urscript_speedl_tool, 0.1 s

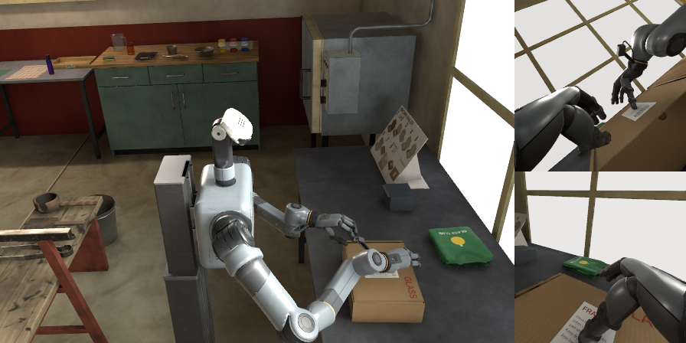R 441 1094 1292, 20 81 55, 95 -30 9, 96, tips 17 -13 122, 29 104 124, 6 107 125, -18 107 121. L 291 1075 1403, 67 70 -25, -66 71 24, 22, tips 17 -27 124, 25 -66 125, 6 -66 124, -14 -66 121. Base. Camera 1210, -2 48 87, 100 4 0

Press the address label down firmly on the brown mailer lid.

speedl(in_tool([0.000, 0.000, 0.000, 0.00, 0.00, 0.00]), a=5) # right
rq_move(0) # right
set_thumb([0.000, 0.000, 0.000]) # right
set_index([0.000, 0.000, 0.000]) # right
set_middle([0.000, 0.000, 0.000]) # right
set_ring([0.000, 0.000, 0.000]) # right
speedl(in_tool([0.000, 0.000, 0.000, 0.00, 0.00, 0.00]), a=5) # left
rq_move(195) # left
set_thumb([0.000, 0.000, 0.000]) # left
set_index([0.000, 0.000, 0.000]) # left
set_middle([0.000, 0.000, 0.000]) # left
set_ring([0.000, 0.000, 0.000]) # left
set_base([0.000, 0.000, 0.00])
